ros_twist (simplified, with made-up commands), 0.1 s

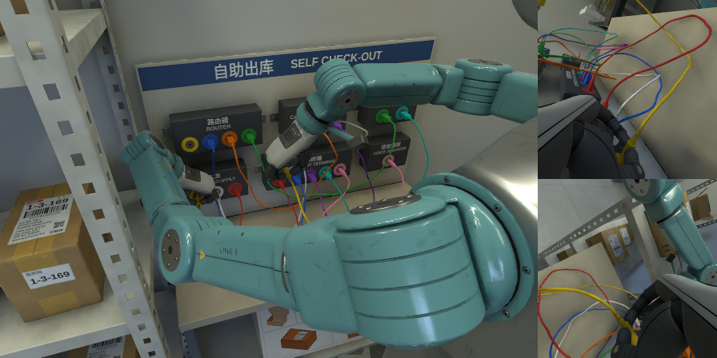R 477 149 248, 40 -23 -89, 9 97 -21, 1, tips 18 36 106, 18 58 108, 7 45 63. L 636 321 119, 42 4 -90, 13 99 10, 0, tips 19 -36 106, 19 -57 108, 7 -45 63. Base. Camera -62 400 625, 78 -30 -54, -38 -93 -2

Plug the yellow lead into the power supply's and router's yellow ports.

right_twist: {linear: {x: 0.000, y: 0.000, z: 0.000}, angular: {x: 0.00, y: 0.00, z: 0.00}}
right_gripper: {position: 0.000}
right_thumb: {thumb_x: 0.000, thumb_y: 0.000, thumb_z: 0.000}
right_index: {index_x: 0.000, index_y: 0.000, index_z: 0.000}
right_middle: {middle_x: 0.000, middle_y: 0.000, middle_z: 0.000}
left_twist: {linear: {x: 0.011, y: 0.000, z: 0.002}, angular: {x: 0.00, y: 0.00, z: 0.00}}
left_gripper: {position: 0.000}
left_thumb: {thumb_x: 0.000, thumb_y: 0.000, thumb_z: 0.000}
left_index: {index_x: 0.000, index_y: 0.000, index_z: 0.000}
left_middle: {middle_x: 0.000, middle_y: 0.000, middle_z: -0.014}
cmd_vel: {linear: {x: 0.000, y: 0.000}, angular: {z: 0.00}}
